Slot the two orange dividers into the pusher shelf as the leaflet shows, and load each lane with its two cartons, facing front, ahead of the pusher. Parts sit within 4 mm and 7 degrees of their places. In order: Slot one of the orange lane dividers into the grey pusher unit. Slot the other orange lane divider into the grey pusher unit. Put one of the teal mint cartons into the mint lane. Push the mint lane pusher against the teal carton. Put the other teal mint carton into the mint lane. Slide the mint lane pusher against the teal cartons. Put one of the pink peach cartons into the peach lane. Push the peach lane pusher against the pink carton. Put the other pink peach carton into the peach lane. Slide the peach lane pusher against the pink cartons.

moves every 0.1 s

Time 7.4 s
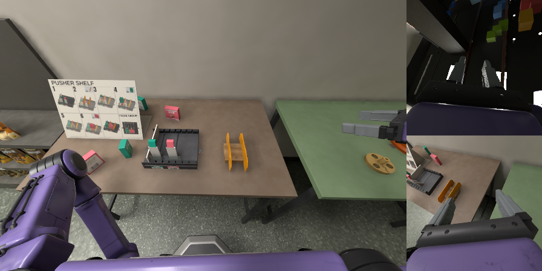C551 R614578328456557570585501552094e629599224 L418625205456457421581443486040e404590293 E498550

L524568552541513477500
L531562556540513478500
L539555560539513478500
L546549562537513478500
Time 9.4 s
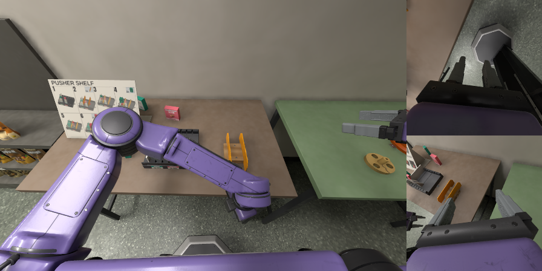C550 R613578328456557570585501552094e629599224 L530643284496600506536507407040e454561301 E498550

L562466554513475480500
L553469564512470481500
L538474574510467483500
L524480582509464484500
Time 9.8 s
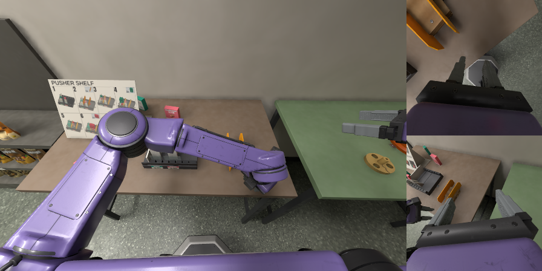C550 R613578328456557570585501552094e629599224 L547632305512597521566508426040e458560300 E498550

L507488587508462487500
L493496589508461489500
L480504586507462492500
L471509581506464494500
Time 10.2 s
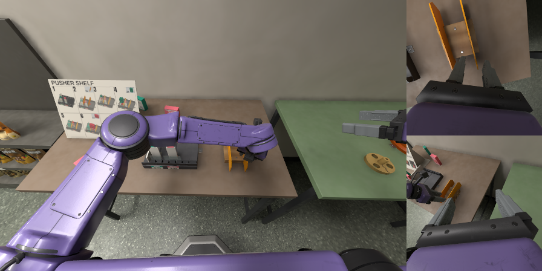C551 R614578328456557570585501552094e629599224 L547630330513594533590503456040e458563301 E498550

L464513575505466496500
L460515568505469497500
L464514555504475498500
L472512541503481499500
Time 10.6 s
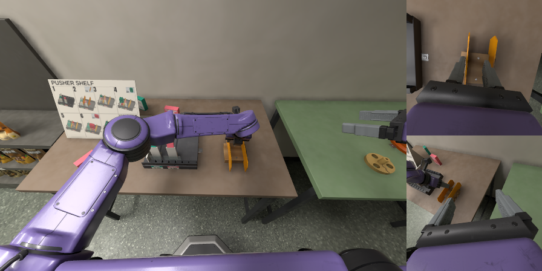C551 R614578328456557570585501552094e629599224 L534634355503591541600500494040e457567301 E498550

L482508524502488500500
hold
hold
hold
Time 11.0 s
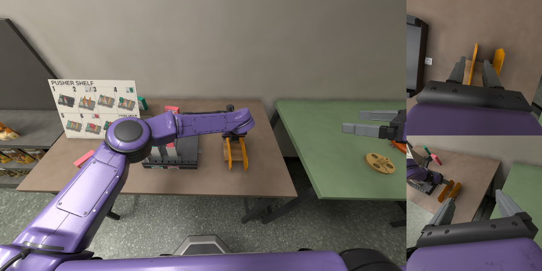C551 R614578328456557570585501552094e629599224 L531635359500591542600500501040e457568302 E498550

hold
L499501500
hold
L500502500
L500510500500501500500
L499519500499502500500
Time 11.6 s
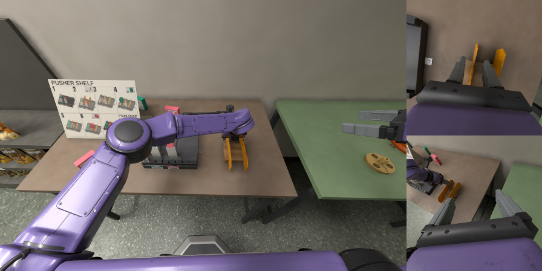C550 R614578328456557570585501552094e629599224 L531636359499591543600500501040e457569302 E498550

L499526500499503500500
L498525501500503500500
L499518500
L499509500
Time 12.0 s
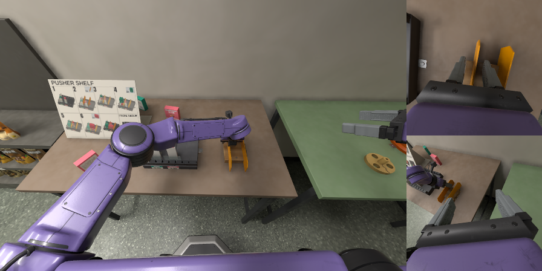C551 R614578328456557570585501552094e629599224 L531644359501591542600500498040e457573302 E498550

hold
hold
hold
L500500500500500500460
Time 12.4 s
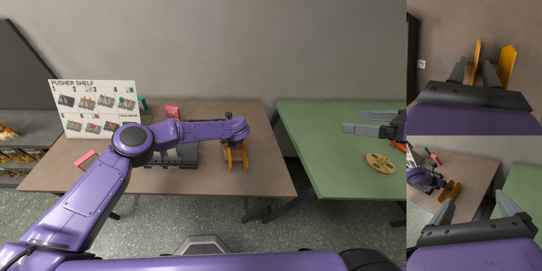C550 R614578328456557570585501552094e629599224 L531645359501591542600500498040e457574302 E498550

hold
hold
hold
hold
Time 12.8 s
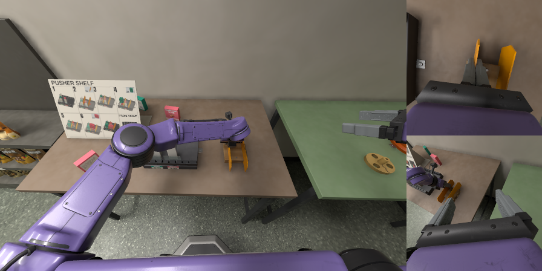C551 R614578328456557570585501552094e629599224 L531645359501591542600500498006e457574302 E498550

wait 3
L498499500
hold
hold
L498499500500500500500
hold
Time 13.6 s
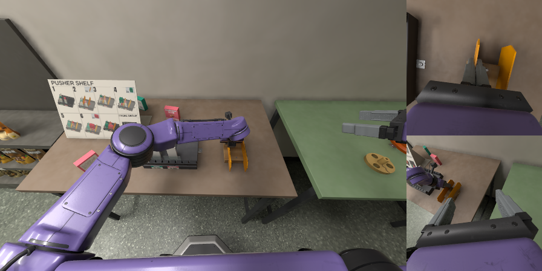C551 R613578328456557570585501552094e629599224 L531645359501591542600500498006e456574302 E498550

hold
L498488500
L496475500
L487463501
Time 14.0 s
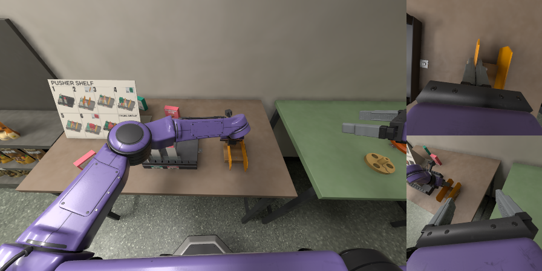C551 R613578328456557570585501552094e629598224 L530642359501591542600500498006e455572302 E498550

L476457502
L461451503
L448448504
L437447506
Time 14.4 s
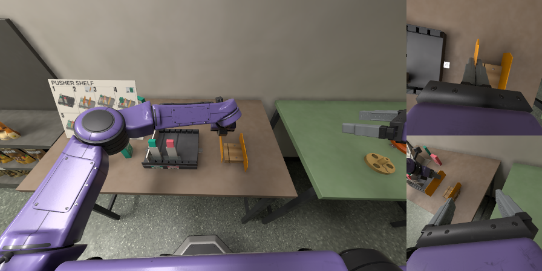C551 R613578328456557570585501553094e629599224 L520627360501590543600500498006e443562303 E498550

L432449507
L429454508
L428459509500500500500
L426464510
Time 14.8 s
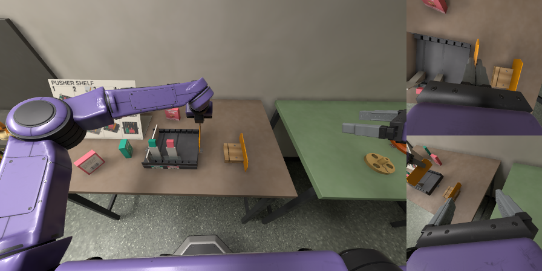C551 R614578328456557570585501553094e629599224 L494610364502590543600500497006e423553299 E498550

L424469511501500500500
L423477511
L424485510502500500500
L433494508
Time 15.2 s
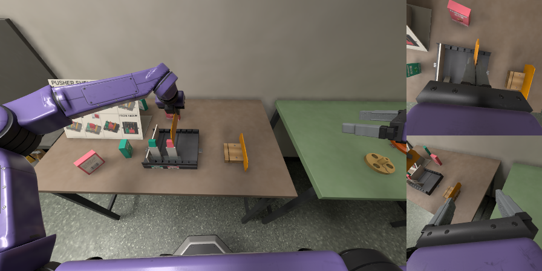C550 R614577328456557570585501553094e629599224 L469602367502590544600499497006e404551291 E498550

L446504506502500501500
L465515503502500501500
L480525500502500501500
L489537498502500500500
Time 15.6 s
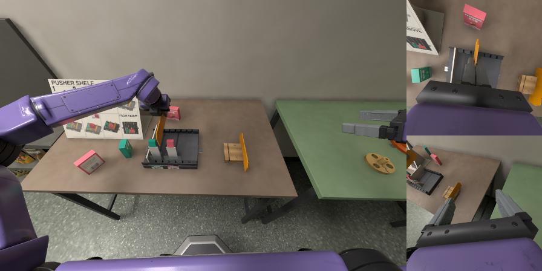C550 R614577328456557570585501553094e629599224 L457608368501589546600500497006e395554286 E498550

L492546497
L494545496
L495539496
L496525497
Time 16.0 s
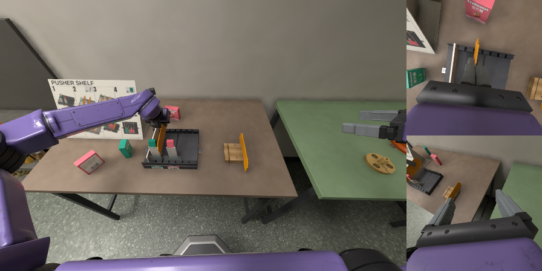C551 R614577328456557570585501552094e629598224 L455622367502588547600500497006e392559286 E498550

hold
L500504499
hold
hold
hold
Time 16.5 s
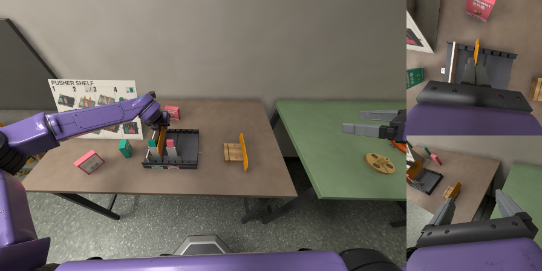C550 R614578328456557570585501552094e629599224 L455624367502588547600500497006e392561286 E498550

hold
hold
L501499500
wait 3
L500510500
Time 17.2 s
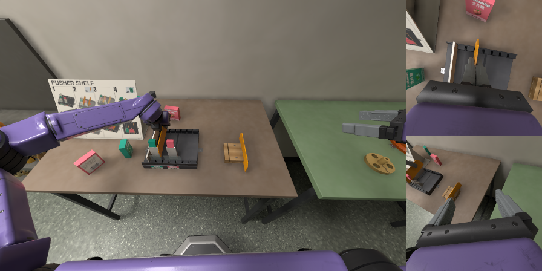C551 R614578328456557570585501552094e629599224 L455624367502588547600500497006e392561286 E498550

L500519499
L500525499
L500523499
L500520499
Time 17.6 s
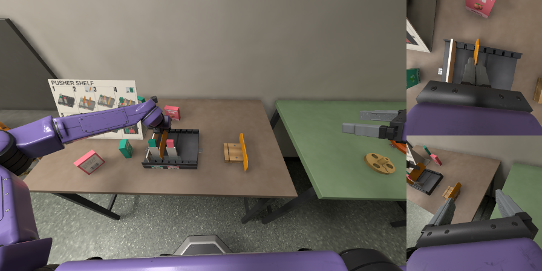C551 R614577328456557570585501552094e629599224 L455630367502588547600500497006e392563287 E498550

L500517498
L500512497
L500509496499500500500
L500509497497500500500
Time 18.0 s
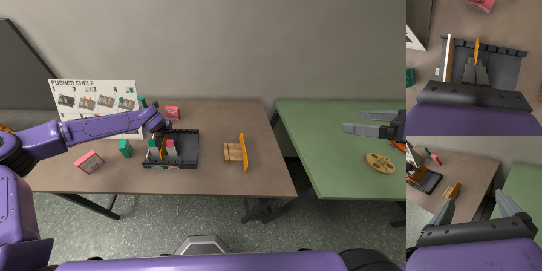C551 R614578328456557570585501552094e629598224 L455635366502588547600500497006e392565287 E498550

L500510499495500500500
L500512501495500500500
L499511502
L500508501498500501500
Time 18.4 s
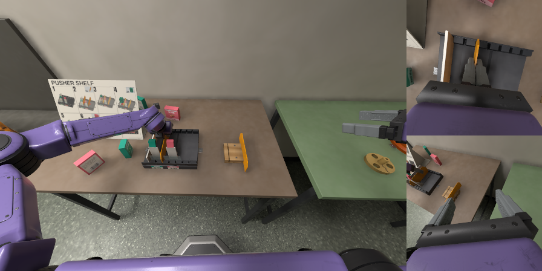C551 R614578328456557570585501552094e629599224 L455639366502590543600500497006e394567288 E498550

hold
hold
L499501500
hold
hold
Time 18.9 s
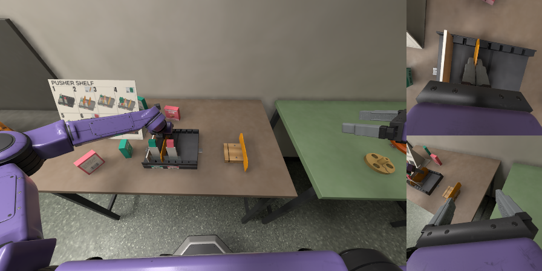C550 R613578328456557570585501552094e629599224 L455640366501591542600500497006e394567289 E498550

L499501500500500500516
hold
hold
hold
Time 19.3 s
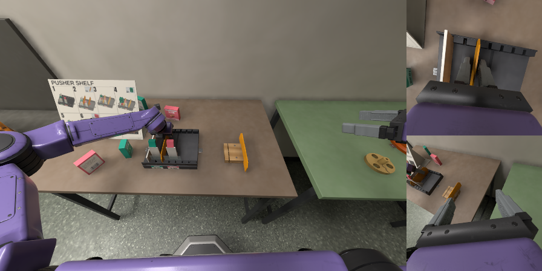C551 R614577328456557570585501552094e629599224 L455640366501591542600500497022e394567289 E498550

R496504502498501499500 L501493500
R488511506494504497500 L501481500
R475523512488508494500 L500470500
R463535517482512490500 L499462500
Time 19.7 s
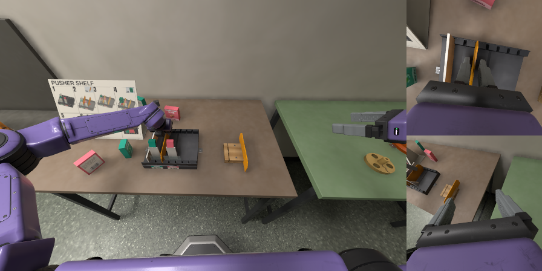C550 R610581330461562568587502549094e629597225 L455635366501591542600500497022e394565288 E498550

R452544520477516487460 L496463499500499499528
R446550522474519484460 L492469498501498499500
R444552523475520483460 L482477495503497500529
R444552524479520482486 L468480492507494500500
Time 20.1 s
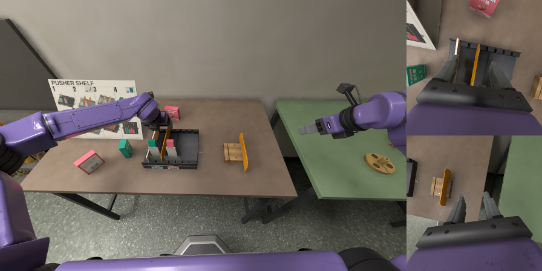C550 R593597337485584552595498531042e634581237 L452624365501590543600500499072e391560285 E498550

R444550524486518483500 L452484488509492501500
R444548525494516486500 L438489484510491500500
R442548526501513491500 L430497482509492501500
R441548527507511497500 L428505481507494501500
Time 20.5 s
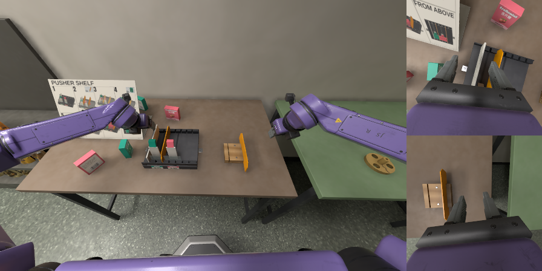C551 R575613346509590543598484513040e628559261 L434620361496585553600500508072e379561272 E498550

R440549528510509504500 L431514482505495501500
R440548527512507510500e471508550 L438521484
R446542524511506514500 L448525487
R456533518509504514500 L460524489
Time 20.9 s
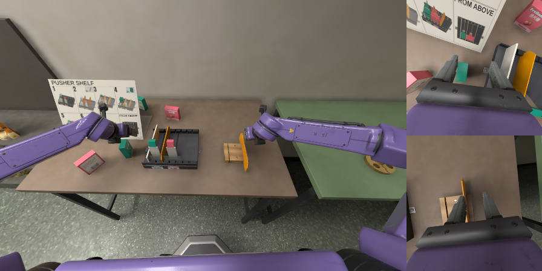C551 R556629354508585552599490501040e618559280 L413626355493582556599500512072e370567256 E498550

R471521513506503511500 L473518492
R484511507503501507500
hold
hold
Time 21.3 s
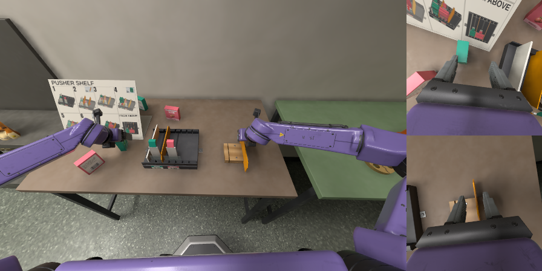C550 R548635358501583556600500499040e615562284 L406631353493582556599500512072e369570251 E498550

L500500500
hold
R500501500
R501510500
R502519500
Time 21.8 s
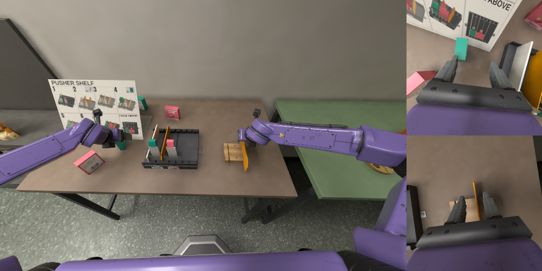C550 R548635358501583556600500499040e615563284 L406631353493582556599500512072e369570251 E498550

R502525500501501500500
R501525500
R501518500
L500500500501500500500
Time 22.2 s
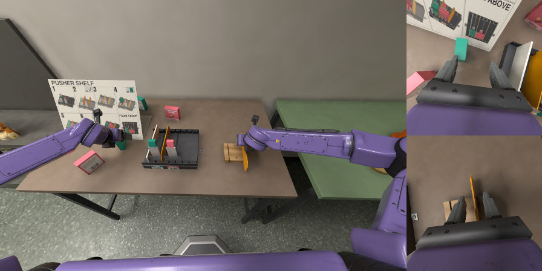C551 R549643358501583556600500498040e614566286 L406631353493582556599500512072e368570251 E498550

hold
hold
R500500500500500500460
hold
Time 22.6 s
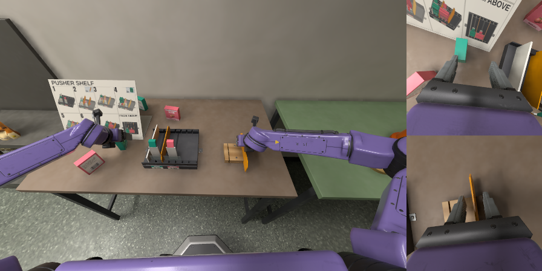C550 R549644358501583556600500498031e614566286 L406631353493582557599500512072e368570251 E498550

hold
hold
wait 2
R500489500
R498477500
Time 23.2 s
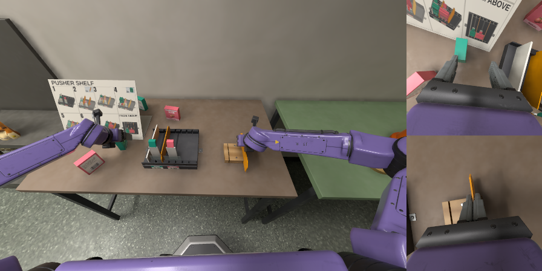C551 R549643358501583556600500498006e614566286 L406631353493582557599500512072e368570251 E498550

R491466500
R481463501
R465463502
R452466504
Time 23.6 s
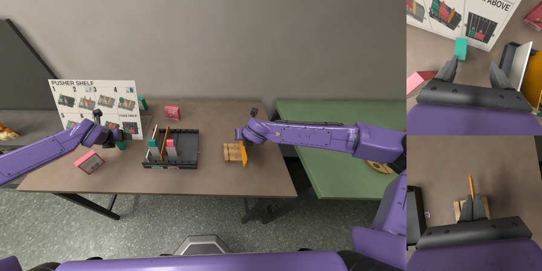C550 R543632358501582557600500498006e611561287 L406631354493582557599500512072e368570251 E498550

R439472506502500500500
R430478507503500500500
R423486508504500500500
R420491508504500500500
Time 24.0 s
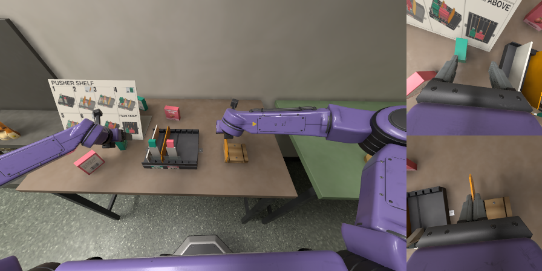C551 R525624360502581558600500498006e595555297 L406631353493582557599500512072e368570251 E498550

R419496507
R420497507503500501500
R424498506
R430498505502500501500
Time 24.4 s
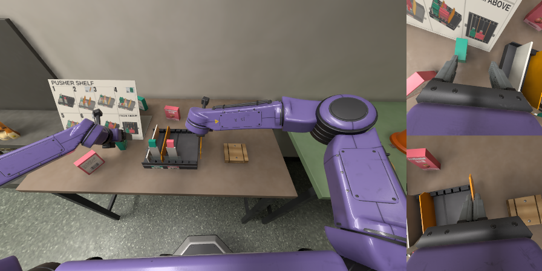C551 R495623363502579561600500497006e571556305 L406631353493582557599500512072e369570251 E498550

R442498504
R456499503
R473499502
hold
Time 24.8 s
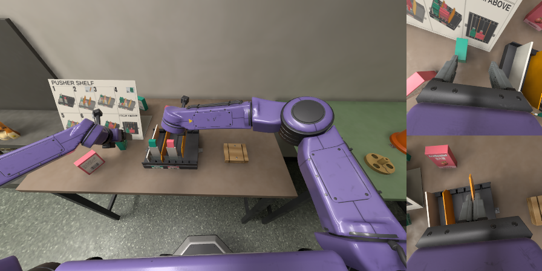C551 R479622364502579561600500497006e555558306 L406631353493582557599500512072e369570251 E498550

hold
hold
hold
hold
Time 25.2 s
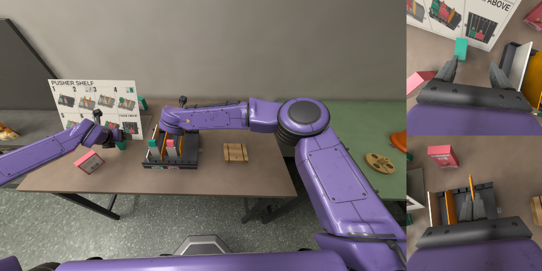C551 R477622364501579562600500497006e554558306 L406631353493582557599500512072e368570251 E498550

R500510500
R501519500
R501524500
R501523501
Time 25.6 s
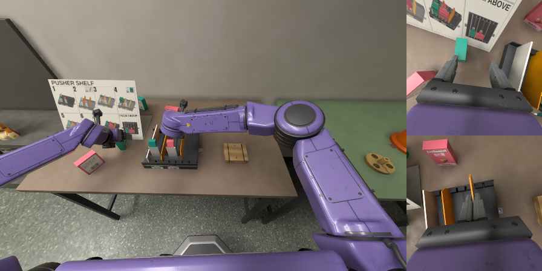C551 R477628365502579562600500497006e554561307 L406631353493582557599500512072e368570251 E498550

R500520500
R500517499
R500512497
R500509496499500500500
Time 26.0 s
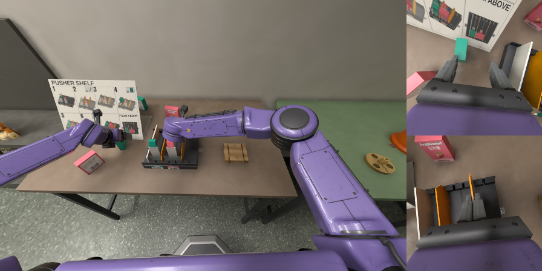C551 R478633364502579562600500497006e553564307 L406631353493582557599500512072e369570251 E498550

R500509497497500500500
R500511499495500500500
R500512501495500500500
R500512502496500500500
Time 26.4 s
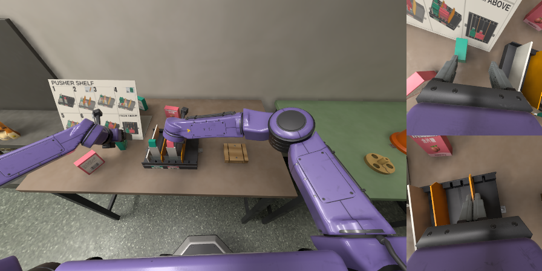C551 R477637364502582558600500497006e553566307 L406631353493582557599500512072e368570251 E498550

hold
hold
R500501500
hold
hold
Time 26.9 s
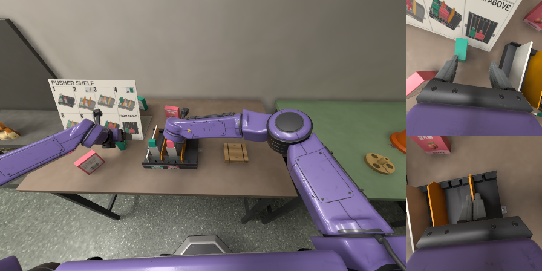C550 R477638364502582557600500497006e552567307 L406631353493582557599500512072e368570251 E498550

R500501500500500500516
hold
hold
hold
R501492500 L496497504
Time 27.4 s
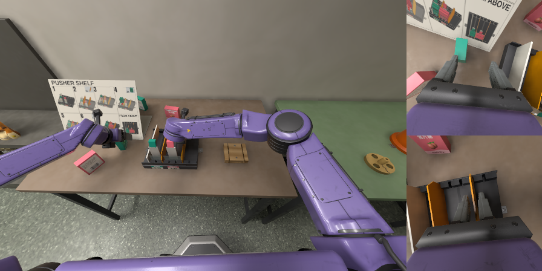C551 R477639364502583556600500497022e552568307 L406631353493582557599500512072e369570251 E498550

R501479500 L488491511500499500500
R502465500 L481490518501498500500
R506456499 L477493522501497500500
R516451500 L478500523502497500500
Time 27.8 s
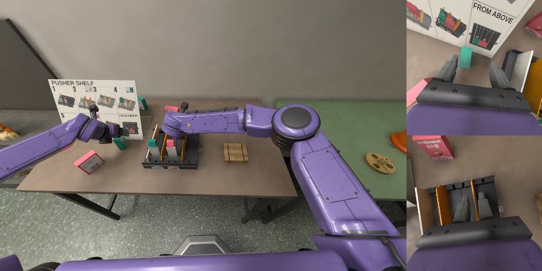C551 R478630364502582557600500497022e554562307 L401628358492582557599500514072e369569252 E498550

R529448499500499500500 L480506523
R543448499500498500540 L485508519
R555450498500498500540
R564453498500497500533
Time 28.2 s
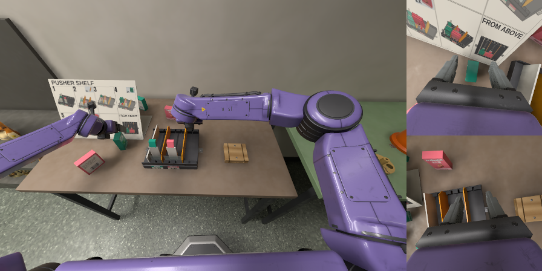C551 R488615364501582557600500499052e568552305 L396630365491581558599500516072e371568256 E498550

R570458498500497500500 L500500501500499500500
R575463498500497499500 L500500500
R578467498500497499500 L500500500
R580469498
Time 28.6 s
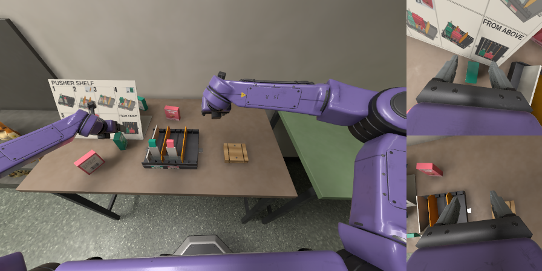C550 R514599364498582558600500503069e591547296 L395631365491581558599500516072e371568257 E498550

R580469497500498500500
R579470497
R575472497500499500500
R565476498
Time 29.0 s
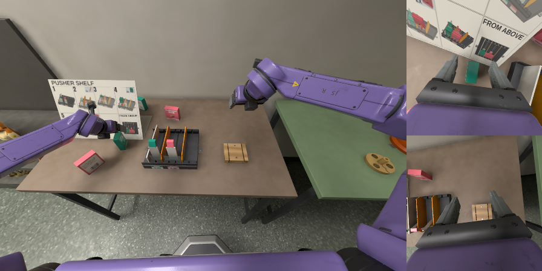C550 R537590363497581558600500505069e610547283 L395631365491581558599500517072e370568257 E498550

R552481498
R536488499
R520494500
hold
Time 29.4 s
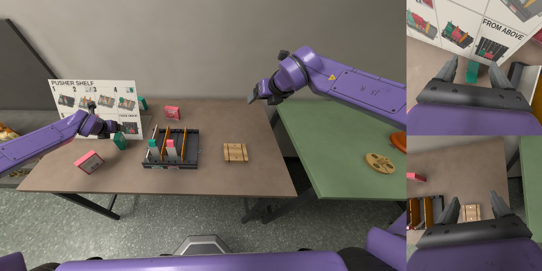C550 R554584362497581558600500505069e618549275 L395631365491581558599500517072e370568257 E498550

hold
hold
L500507500
L500514499
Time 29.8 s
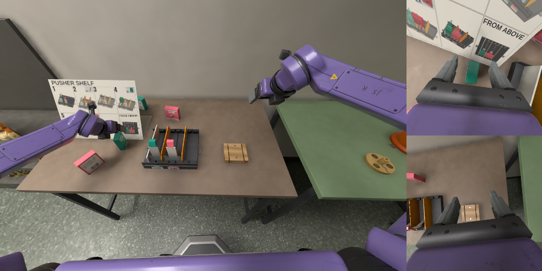C550 R555584362497582558600500505069e618549275 L395632365491581558599500517072e370568257 E498550

L499519499
L499518499
L499513499
hold
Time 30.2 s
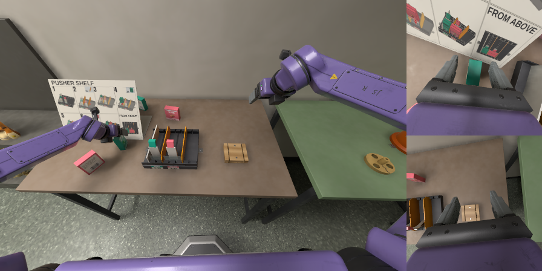C551 R555584362497582558600500505069e618549274 L395637365491581558599500517072e371570258 E498550

hold
L501500500500500500460
L501500500500500500460e499505499
L500500500500500500460e499505498
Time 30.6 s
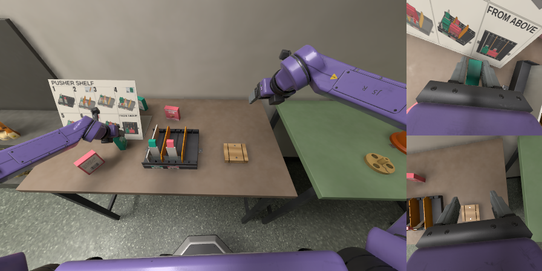C551 R555584362497582558600500505069e618549275 L395637365491581558599500517032e371570258 E498550

L500500500500500500464e499504498
L500500500
hold
hold
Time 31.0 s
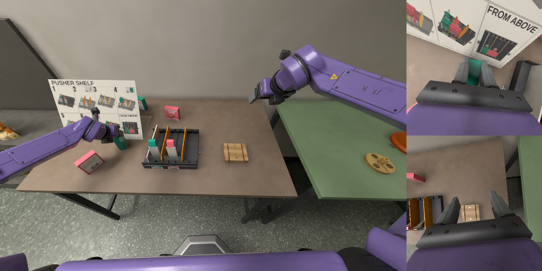C550 R555584362497582558600500505069e618549275 L395637365491581558599500517027e371571257 E498550

hold
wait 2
L502491498500502500500
L505480495500505500500
L511468490500510501500
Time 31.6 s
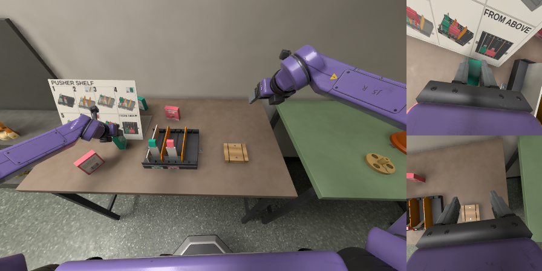C551 R555584362497582558600500505069e618549274 L396634364492581558599500513027e370571256 E498550

L519460484499516501500
L529453476499524501500
L537447469499531501500
L544445462498537501500
